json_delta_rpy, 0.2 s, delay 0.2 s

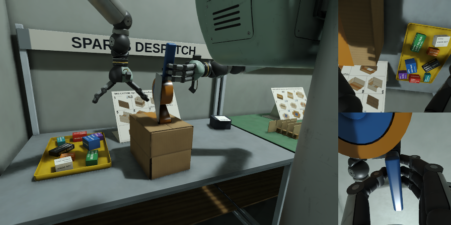R 419 42 1226, 2 100 -4, -97 1 -23, 16, tips 0 -18 144, 23 15 146, 0 15 147, -23 16 147. L 551 186 1089, 0 0 -100, 1 100 0, 126, tips 0 102 125, 23 -103 129, 0 -102 129, -23 -102 129. Base. Camera -194 367 1247, 85 -46 -25, -47 -88 3

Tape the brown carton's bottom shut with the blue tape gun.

{"right": {"position": {"x": -22.3, "y": 0.5, "z": -0.6}, "rotation": {"roll": 0.2, "pitch": -2.1, "yaw": -0.1}, "grip": 0.01}, "left": {"position": {"x": 3.0, "y": -23.1, "z": -3.5}}}
